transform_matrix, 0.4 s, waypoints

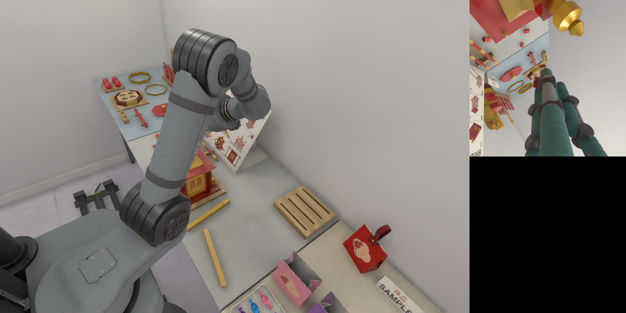R 450 360 1005, -28 74 -61, -93 -36 -1, 17. Base. Camera 165 -252 1505, 45 56 -70, 80 -59 5
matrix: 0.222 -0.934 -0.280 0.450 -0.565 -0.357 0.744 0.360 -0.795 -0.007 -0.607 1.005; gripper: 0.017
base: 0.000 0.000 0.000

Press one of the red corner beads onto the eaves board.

matrix: -0.198 -0.916 -0.348 0.455 -0.341 -0.268 0.901 0.283 -0.919 0.297 -0.259 1.010; gripper: 0.009
